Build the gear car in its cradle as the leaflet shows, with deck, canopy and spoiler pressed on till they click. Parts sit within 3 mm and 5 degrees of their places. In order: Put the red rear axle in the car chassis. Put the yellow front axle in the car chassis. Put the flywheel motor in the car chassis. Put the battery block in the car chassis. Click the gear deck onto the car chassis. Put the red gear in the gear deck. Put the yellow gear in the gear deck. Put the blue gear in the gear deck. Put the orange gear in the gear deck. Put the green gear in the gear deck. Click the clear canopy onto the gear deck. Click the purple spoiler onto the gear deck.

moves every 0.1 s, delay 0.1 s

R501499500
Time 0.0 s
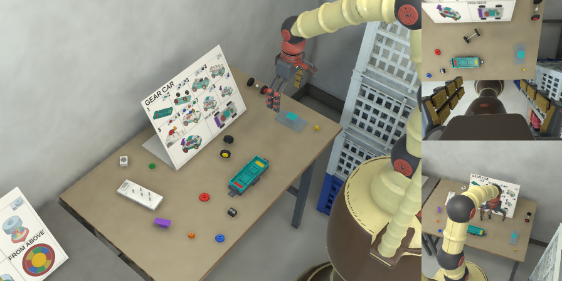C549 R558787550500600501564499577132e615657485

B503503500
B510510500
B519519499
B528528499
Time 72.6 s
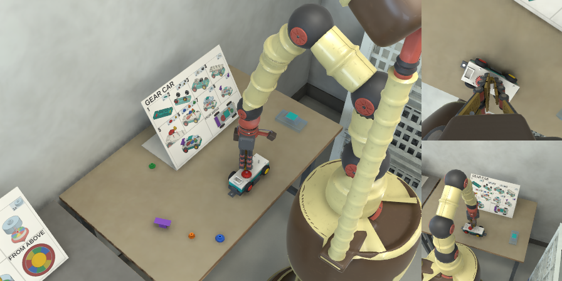C549 R525843524499600500516500599008e557678497

R501500500501485500500
R501500500501490500500
hold
R501500500
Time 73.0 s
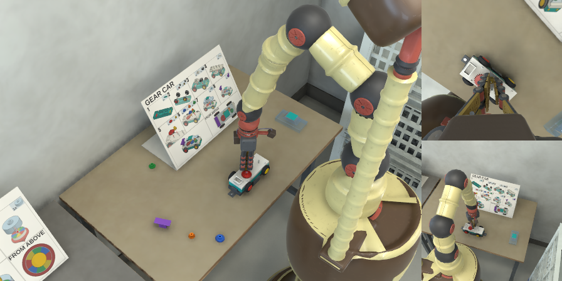C549 R525844524500600501496499600008e556679497

hold
R501500500499500500510
R501500500499500500509
hold
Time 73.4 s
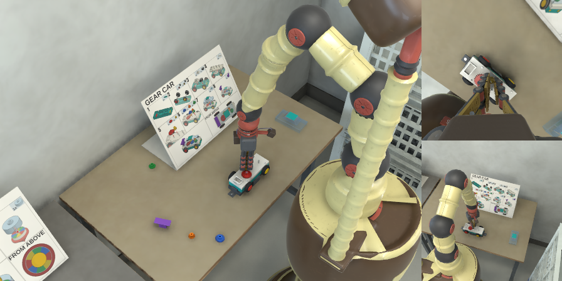C549 R525844524500600500495500600008e556679497

hold
hold
hold
R502496499
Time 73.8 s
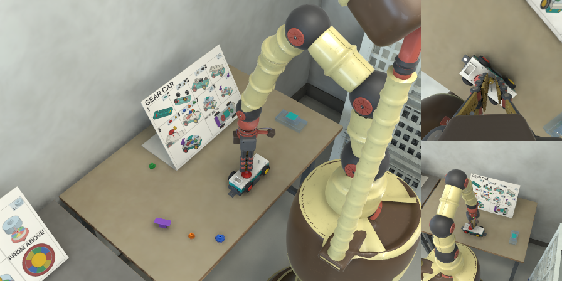C549 R525845524500600500495500600017e556679497

R502486500
R500476497501500501514
R495477483501499501500
R490485465500498500500
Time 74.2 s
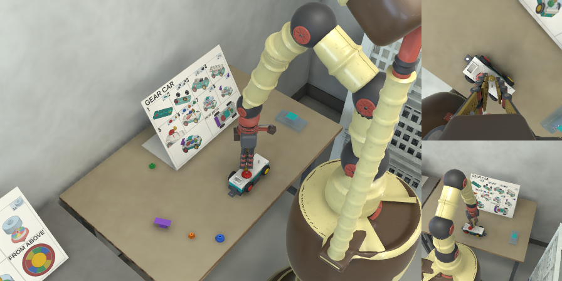C549 R525839523499600501495499600017e559676494

R485493453499497499500
R482497448
R482499446499497500500
R482499445
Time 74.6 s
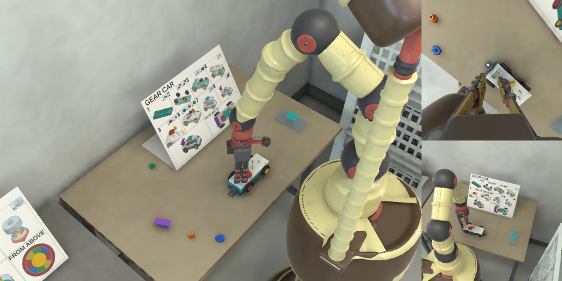C549 R519836507500600501492499600031e558673484

R483499445499497501500
R483499445499497501500
R483501446499497500500
R482503447499497500500
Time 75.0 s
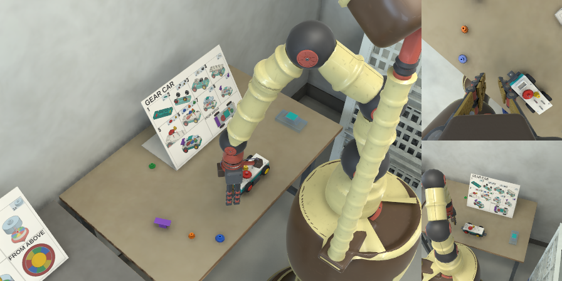C549 R511836484500600501488499599031e554672472

R484508450
R486512455498498501500
R491515469498498501500
R495515483
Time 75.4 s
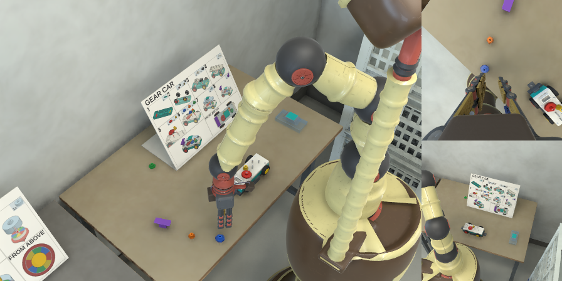C549 R503839464500600502485498599031e547675461

R499510494
hold
hold
hold
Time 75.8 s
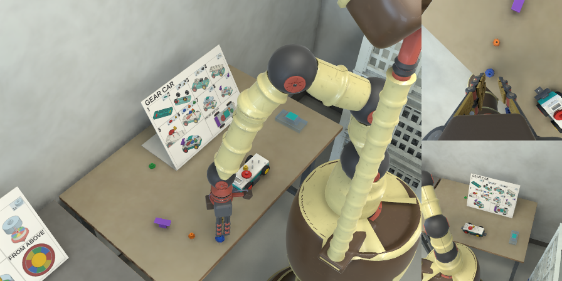C549 R502844460500600500484499599031e543679459

hold
hold
R498507497
R496516495
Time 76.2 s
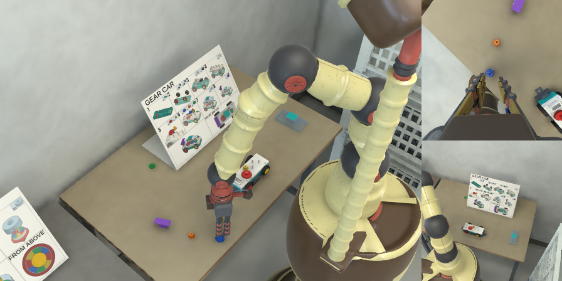C549 R502844460500600500484500599031e543679459

R498521496
R500519499
R502515500
R502511500
